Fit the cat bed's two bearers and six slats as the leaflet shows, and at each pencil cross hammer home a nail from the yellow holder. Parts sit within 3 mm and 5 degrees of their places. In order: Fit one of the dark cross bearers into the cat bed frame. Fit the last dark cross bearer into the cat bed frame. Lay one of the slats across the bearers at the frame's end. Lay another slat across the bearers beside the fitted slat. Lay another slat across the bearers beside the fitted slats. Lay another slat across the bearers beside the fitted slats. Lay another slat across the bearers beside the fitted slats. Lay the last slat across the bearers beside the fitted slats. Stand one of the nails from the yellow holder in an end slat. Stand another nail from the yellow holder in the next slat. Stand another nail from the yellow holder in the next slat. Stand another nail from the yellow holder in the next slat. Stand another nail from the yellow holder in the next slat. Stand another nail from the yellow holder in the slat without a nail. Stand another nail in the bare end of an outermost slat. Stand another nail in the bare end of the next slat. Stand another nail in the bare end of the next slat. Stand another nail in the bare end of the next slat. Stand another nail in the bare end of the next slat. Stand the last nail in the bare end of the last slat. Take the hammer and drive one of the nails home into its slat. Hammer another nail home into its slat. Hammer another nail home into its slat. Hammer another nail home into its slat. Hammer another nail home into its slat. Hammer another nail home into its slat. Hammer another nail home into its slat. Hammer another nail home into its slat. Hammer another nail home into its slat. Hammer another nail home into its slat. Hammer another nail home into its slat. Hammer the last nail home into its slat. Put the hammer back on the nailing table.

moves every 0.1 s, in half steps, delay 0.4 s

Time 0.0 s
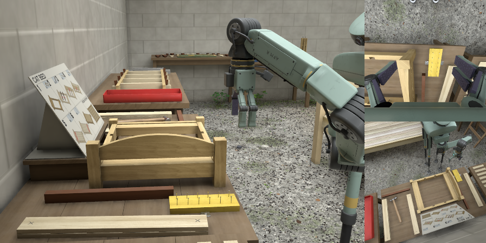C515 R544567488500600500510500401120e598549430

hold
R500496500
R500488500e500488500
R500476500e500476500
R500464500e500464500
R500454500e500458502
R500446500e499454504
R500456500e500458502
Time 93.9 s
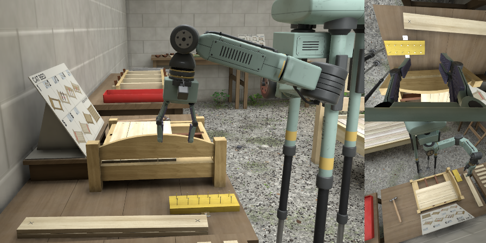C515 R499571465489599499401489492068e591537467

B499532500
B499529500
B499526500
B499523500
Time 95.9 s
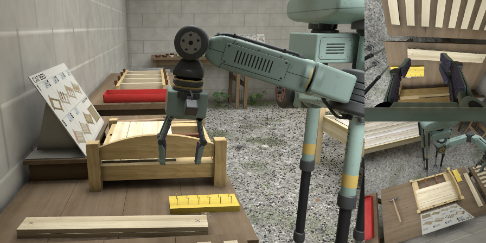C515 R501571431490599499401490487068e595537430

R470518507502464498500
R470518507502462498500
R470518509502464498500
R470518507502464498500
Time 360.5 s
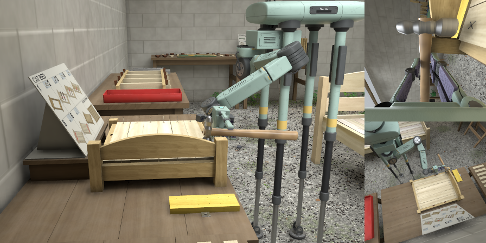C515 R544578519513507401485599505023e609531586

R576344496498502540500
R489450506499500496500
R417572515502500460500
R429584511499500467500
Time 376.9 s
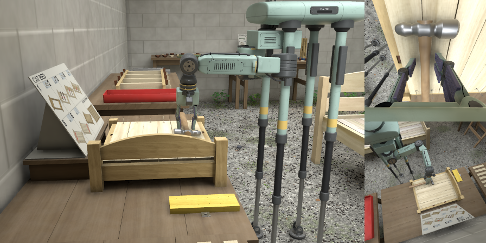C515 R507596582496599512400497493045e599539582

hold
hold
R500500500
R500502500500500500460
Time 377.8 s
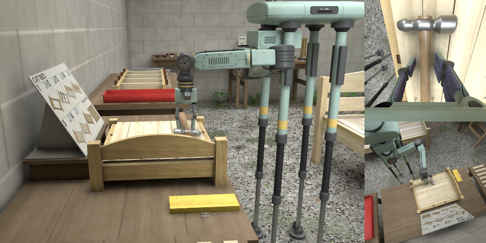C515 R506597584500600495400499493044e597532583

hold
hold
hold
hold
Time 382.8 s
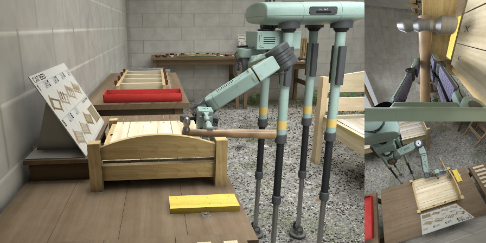C515 R528577517506506400488599505022e597531583

R556402493502502527500
R460590512503500468500e429550477
R431636513502500460500e403574462
R517454497495500517500
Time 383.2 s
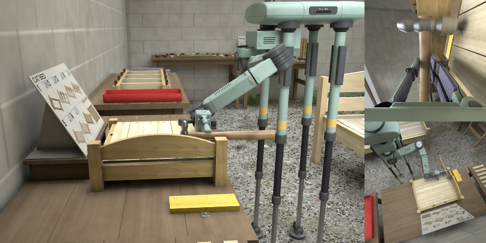C515 R525583517506506400492600505022e595532583

R570368491500502540500
R504498501501500494500
R424648516508502453500
R473544506502502488500
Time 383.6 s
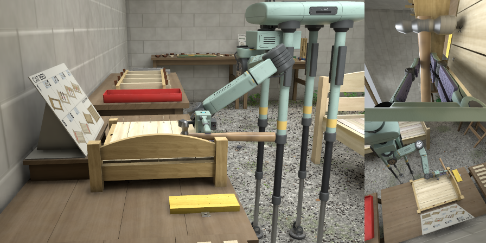C515 R523586517506506400496600506023e595533583

R567360488495500544500e605434539
R546428493501500518500e560460520
R445614514504500462500e412564470
R433624514502500464500e408564465
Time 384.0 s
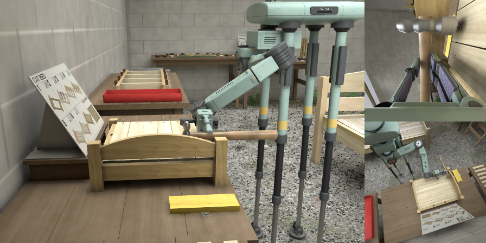C515 R522587517506504400499600504024e596531583

R533424495494500525500
R575372490502502537500
R495516503504502488500
R420654518510502453500
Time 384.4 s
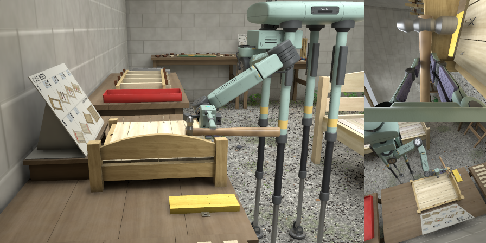C515 R523588517507506400500600506024e599530584

R473544506502502488500
R573356485495500544500
R560404489496498526500
R451600513505500466500e423558474
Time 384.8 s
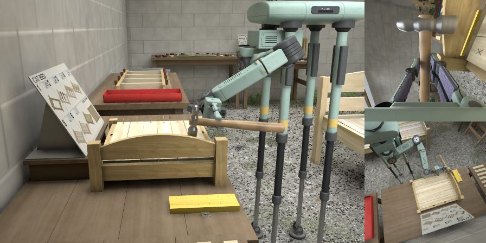C515 R527583517505508400494600507022e603526586

R427638515506502460500e402574464
R516462499498500514500e533482511
R579360490499502542500e617422541
R514480498500502500500
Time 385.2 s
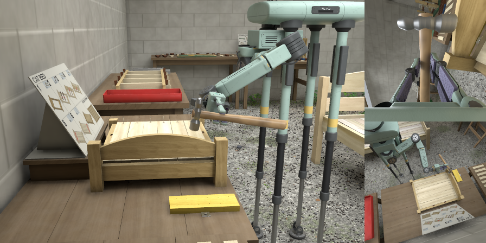C515 R531575517505507400486599506022e606522587

R423650516508502451500
R454580509504502476500
R560374489494498540500
R573382489499500532500
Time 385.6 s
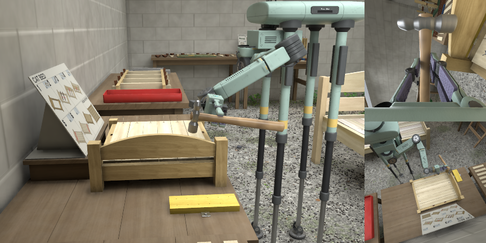C515 R533570516505505400480598504022e606524587

R472560508501500478500
R414664517502500450500
R473538506498500489500
R564390494499500534500e595442529
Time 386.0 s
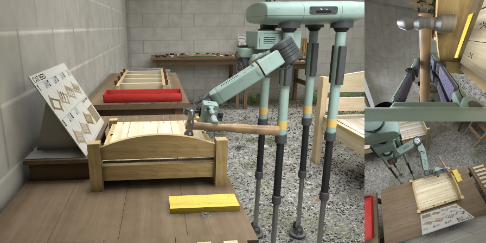C515 R532572516505506400482598505022e601526585

R586336483497500546500e639434544
R508432501501502508500e544486513
R428544519506502464500e429532477
R418586521504500460500
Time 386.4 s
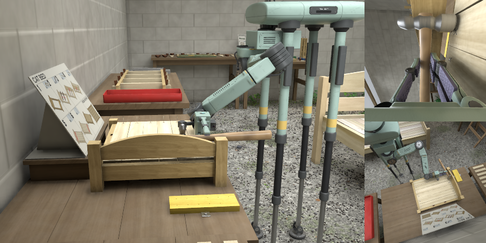C515 R525585518506506400494600505022e593531583

R466556511
R502518502
R504504501500502502500
hold
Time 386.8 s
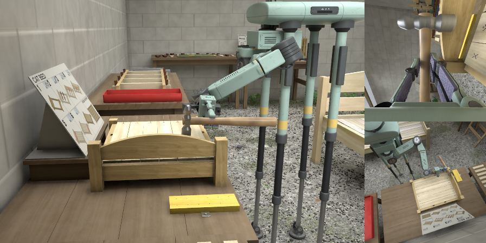C515 R523577518506508400497600508022e602526585

hold
hold
hold
R547428485495506534500
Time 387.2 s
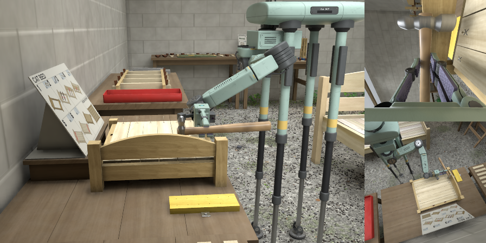C515 R522582519506507400500600507022e596531583

R580388478492512553500
R533514493497508506500
R457662517504504452500e413578462
R472562508499500484500
R544374489493500541500
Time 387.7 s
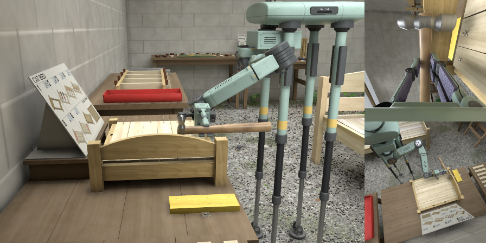C515 R524578518503507400492599507022e600529584

R527446496502500511500
R457624517505500458500
R471564505499500484500e462528484
R543378487493500541500e582454533
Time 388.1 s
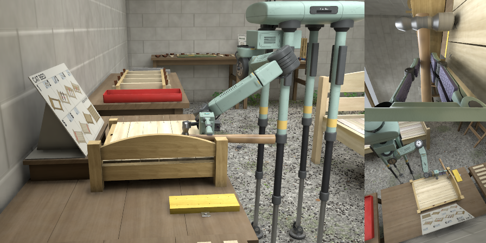C515 R525587518500505400495600505023e601533583

R527448496504502511500
R457618517504502460500
R468568507499500484500
R545376487493498541500
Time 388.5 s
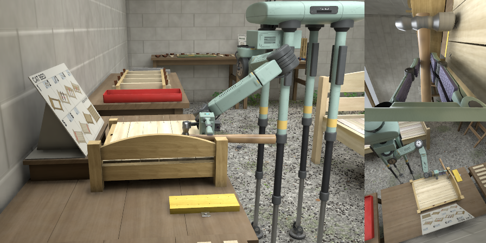C515 R525587518500504400495600504023e600533583

R531440497502500512500e538466516
R453626517505502456500e418564469
R458588508502502476500e451544476
R543378487493500541500
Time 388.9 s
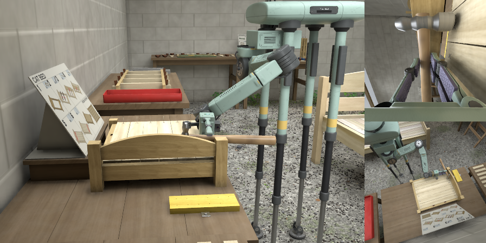C515 R524587518500504400494600504023e600533583

R543414495502502523500
R461606514504500462500
R449614512501500468500
R532410491495500532500e562460528
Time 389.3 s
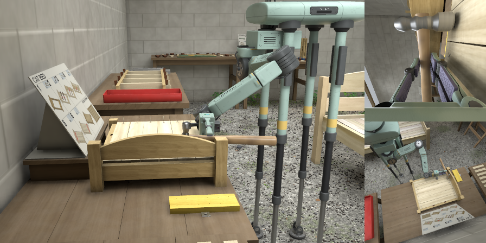C515 R524588518500504400496600504022e600534583

R556390493501500531500
R474572510504500472500
R439632515502500460500
R513452494495500517500
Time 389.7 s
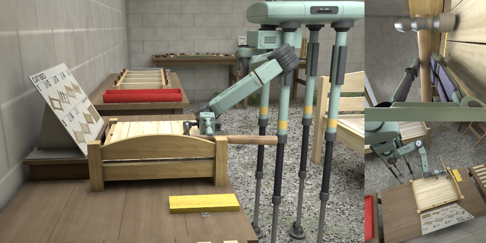C515 R524589518500504400497600504023e599533583

R560372489498502538500
R497518504502500490500e485512494
R439644517505500456500
R494502501497500504500
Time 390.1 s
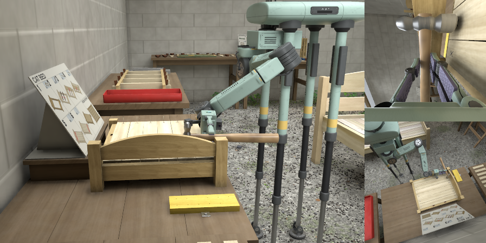C515 R524589518500505400498600505023e599533583

R561360487495500544500
R516476501500502500500
R441638515505500456500
R475544504498500489500e474524488
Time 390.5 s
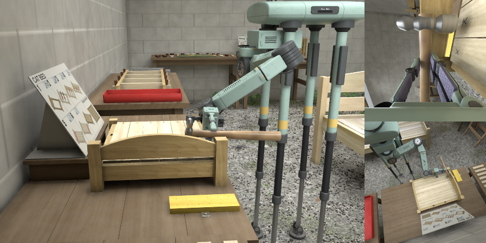C515 R525589518500507400498600507023e599533583

R555364486493500543500e595440539
R533442495504502513500e546466517
R447628516507500459500e406560467
R458582508500500478500e447540475
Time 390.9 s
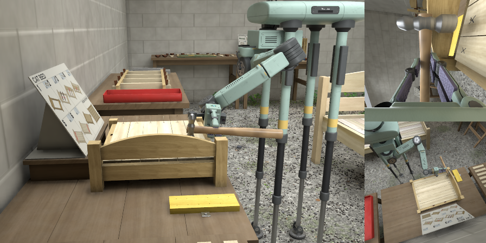C515 R526588518500507400497600507022e600531584

R547374487491500541500e585446536
R547362495502502529500e592448533
R460494520503500478500e469514489
R417592523503500458500
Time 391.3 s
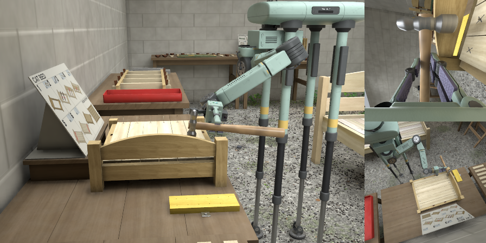C515 R527586518500508400495600508022e601530584

R453570513
R499522504
R504506501
hold
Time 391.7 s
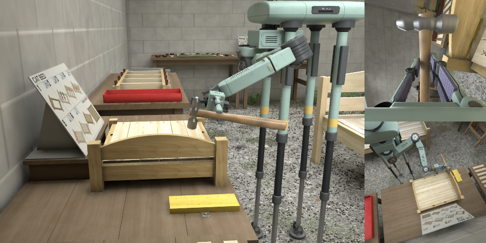C515 R528573518499507400489599507022e608527586

hold
hold
R500498500500500500500
hold
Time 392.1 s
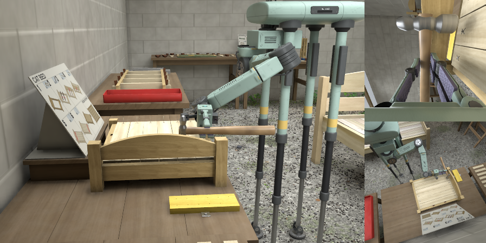C515 R522583520500507400498600507022e600532583

R504494501500500502500
R546448489498492524500
R595398477495482546500
R549480484497482518500
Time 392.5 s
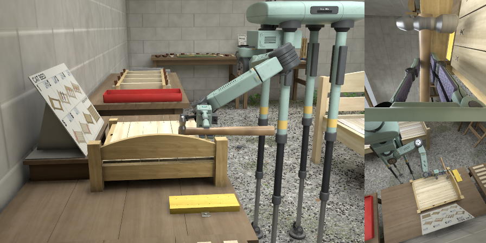C515 R522583520500507400499600507022e600532583

R440634507504492462500
R419638515
R520454499496500515500e539478512
R586368491502504541500e626430538
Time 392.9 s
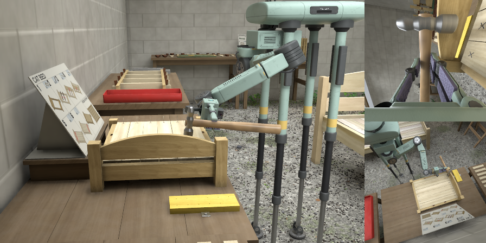C515 R531574518504507400483598506022e609528586

R512482498502502500500e515490504
R413646514508502453500e380574467
R448580510503502478500
R564384492494500538500
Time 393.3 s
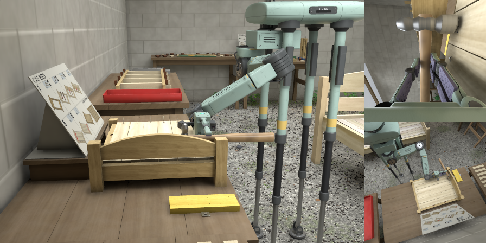C515 R526585518509506401491599505022e599535583

R570394491502504529500
R467558507501502478500
R410648516503500456500
R493502503498500502500e498502500
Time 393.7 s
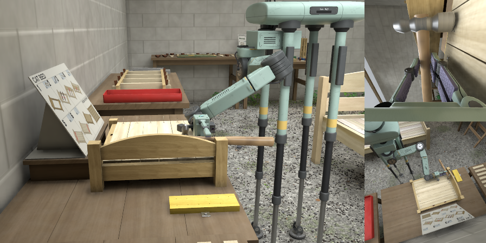C515 R523589518510504401496600504022e594538582

R587358490499502544500e629430539
R537444494500502512500
R427626513505500458500
R431608511501500468500
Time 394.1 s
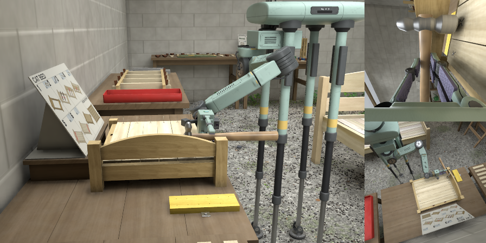C515 R523589518510505401498600505023e594537582

R539420496494500527500
R582374491502504537500
R491522505502500488500
R413650514503500454500e376586462
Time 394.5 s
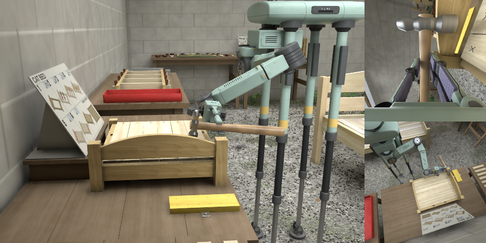C515 R527585517509508401494600507022e599534583

R469540505500500490500
R579358488495500546500
R554414492499502522500
R444604511503500466500
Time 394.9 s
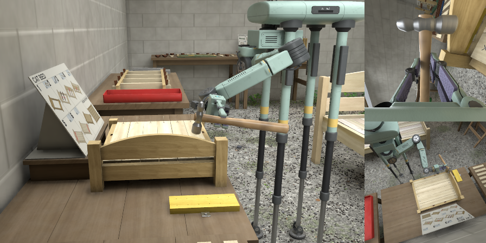C515 R532578517508508401487599506022e604530585

R419632513502500460500
R516460499496500514500e531480511
R587360490499502542500e626426538
R518474499502502502500e519484507
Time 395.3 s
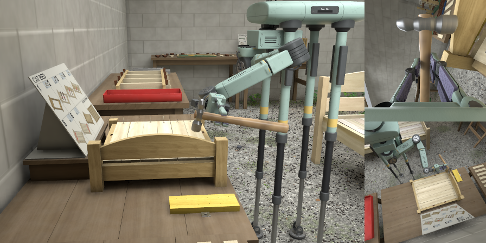C515 R534573517508507401481598506022e608528586

R417646515508502453500e384574467
R450578508504502476500
R564378490496500540500
R572358493503502533500
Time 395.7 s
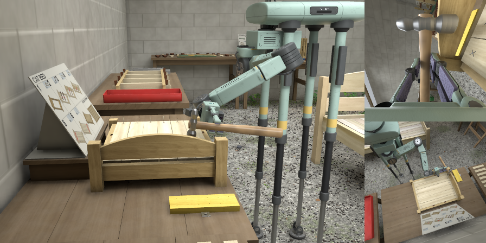C515 R533574517509505401482598503022e606529586

R470470511500500488500
R403578521502500460500
R437574512500500474500
R489532504
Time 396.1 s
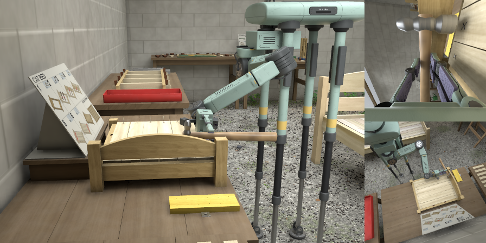C515 R529581517509507401487599506022e602531584

hold
hold
hold
hold
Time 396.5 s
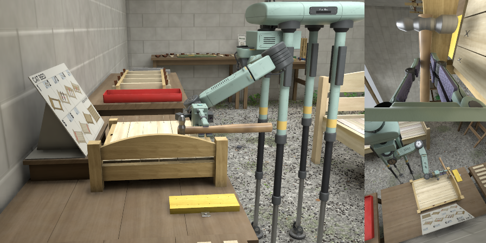C515 R521583519510507401499600507022e593531583

hold
hold
R494488501
R484478499
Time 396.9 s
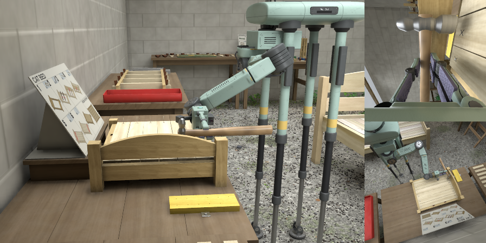C515 R521584519509507401499600507022e593532583

R462468498
R442468497
R426476496
R415488497
R415494497498500502500
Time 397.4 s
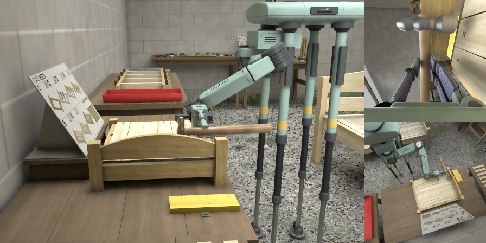C515 R520582519509507401499600507022e592531583

R424496496
R442498497
R460498498
R482498499
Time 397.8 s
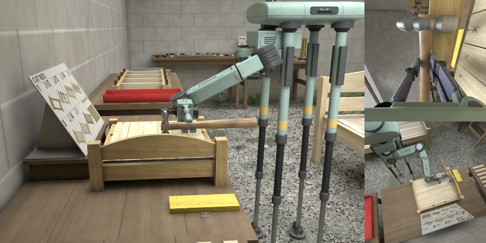C515 R506577518510507401499600507022e581532582

hold
hold
R482418483
R474372474500502500500
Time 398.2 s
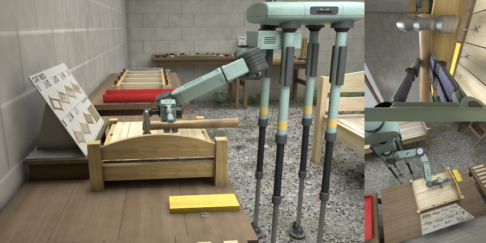C515 R493577517510507401499600507022e569536583

R513500496
R551662520
R515566504
R462376484
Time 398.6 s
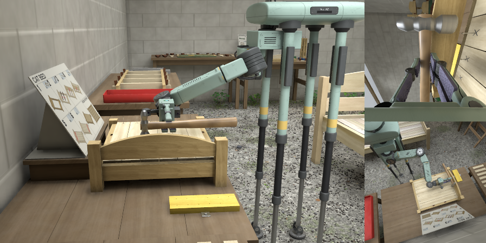C515 R491573516509507401500600507022e569534584

R488444498
R541632521501500508500
R519572493495502532500
R465378468492500549500
